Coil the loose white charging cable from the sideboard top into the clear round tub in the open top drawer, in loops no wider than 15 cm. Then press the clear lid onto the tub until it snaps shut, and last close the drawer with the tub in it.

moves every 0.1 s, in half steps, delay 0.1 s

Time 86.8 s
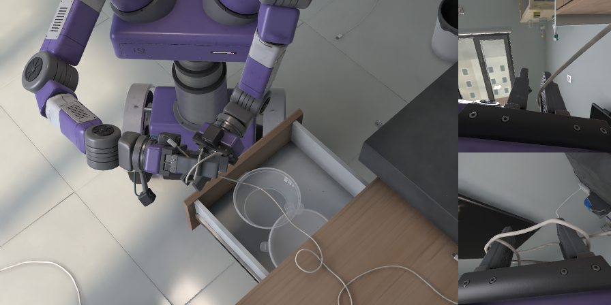C561 R493749385597494477518579558066e395776456 L472785392442513420578481440022e522703455

R510494540527494496500 L462514465500540529500
R509496538537494494500 L470508463493536510500
R507498539549494491500 L476504463488532497500
R505500535560496487500 L481504465486526489500
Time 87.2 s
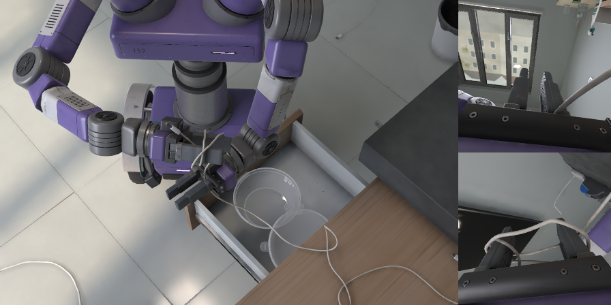C561 R495748393598496481517564575066e390774457 L464788384421500439561492421022e525718447

R505500524577496484500 L490502474489516490500
R504498514591494482500 L495498485491508495500
R502500508598494479500 L500498491495504498500
R501500506601496480500 L501498493497502497500
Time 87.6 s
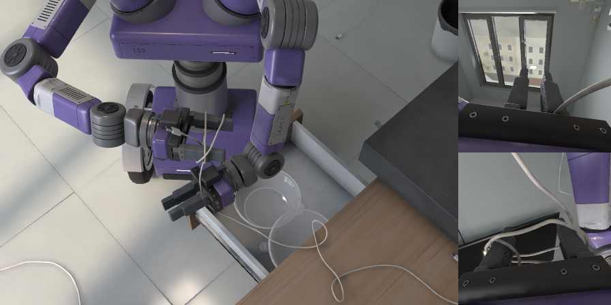C561 R495748397598496482518509598066e385768458 L462788379414500448551482416022e524723445

R500502504601496480500 L501496493497502497500
R500500504599496481500 L499494494497502497500
R503502505599494481500 L499496494497502497500
R503500505599494481500 L499496494497502497500
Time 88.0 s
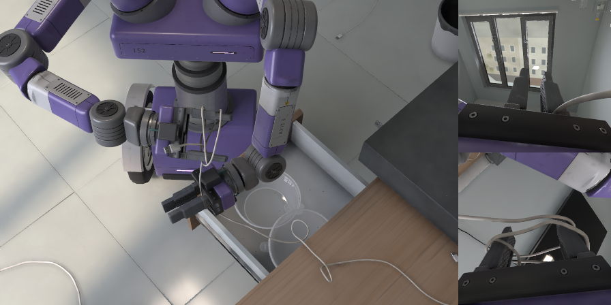C561 R495748398598496482512438578066e382761458 L462787378414500450549480415022e523723445

R502500504599496481500 L500498496497504499500
R500500504599496481500 L500498496497502499500
R500500504601494480500 L502498495497502499500
R502500504601494480500 L500496496497502499500
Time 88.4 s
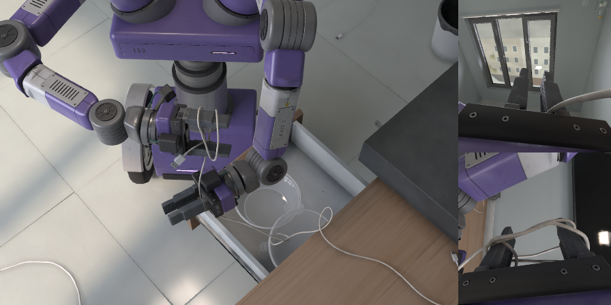C561 R496748399598496482498401516066e381754458 L463787377413500451548477415022e523723445

R501500502599494481500e498476501 L501496497497502499500
R501500502599494481500 L501496497
R499500503599496481500 L502500495497500499500
R502500504600496482500 L502504495497500499500
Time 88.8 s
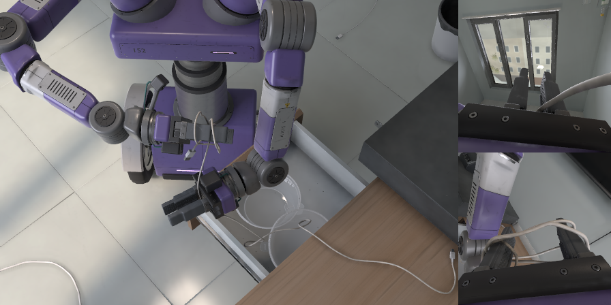C561 R496748400598495483486418445066e381748458 L463786376412500452546475415022e523723445

R503498505600494482500 L502504495497502499500
R503496505599494481500 L501506493
R500498504599494481500 L501508493499500498500
R500498504600494482500 L499508494
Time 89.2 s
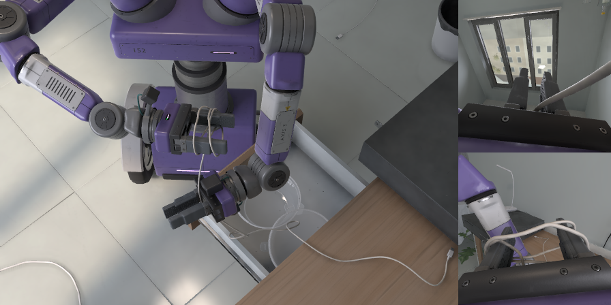C561 R496748401598495483482479404066e381740458 L463787375412500453545474415022e523725444

R502496504600494482500 L499506494
R502498504594496483500e507474501 L500506496
R501500502559498490500 L501504497
hold
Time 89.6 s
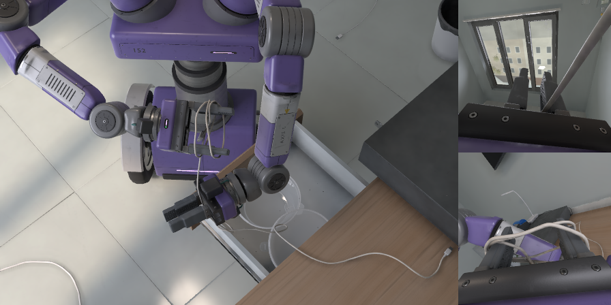C561 R496748402598495483488547412066e383732459 L463788374412500453545473415022e523727444

R500498500502500499500
hold
hold
hold
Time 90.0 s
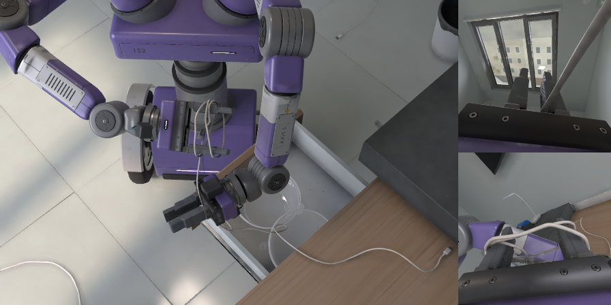C561 R496747402598495483488550414066e383732459 L463788374412500453545473415022e523727444

hold
L497502499
hold
hold
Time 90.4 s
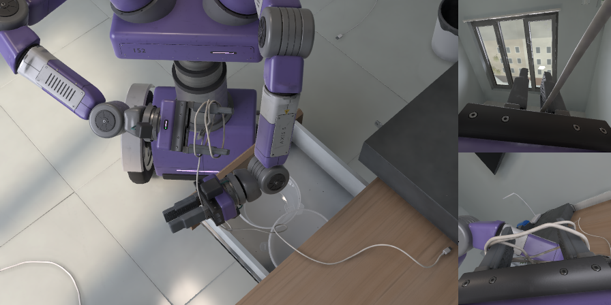C561 R496747402598495483488550414066e383732459 L463789373412500453545473415022e523727444

hold
hold
hold
hold
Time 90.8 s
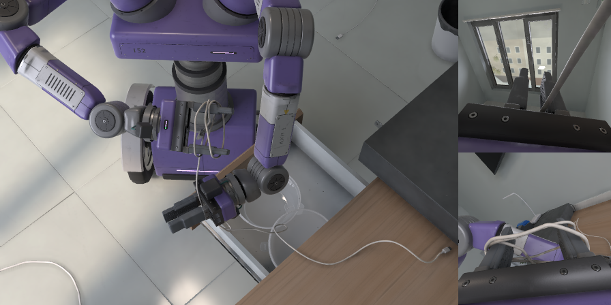C561 R496747402598495483488550414066e383732459 L463789373412500453545473415022e522727443

hold
hold
hold
hold
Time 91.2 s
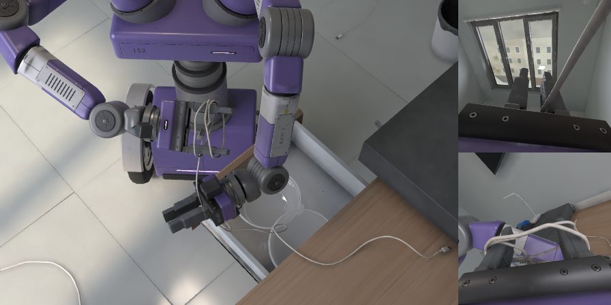C561 R496747402598495483488550414066e383732459 L463789373412500453545473415022e522727443

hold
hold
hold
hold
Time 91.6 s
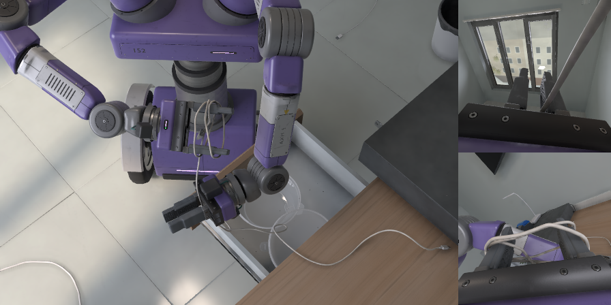C561 R496747402598495483488550414066e383732459 L463789373412500453545473415022e522727443

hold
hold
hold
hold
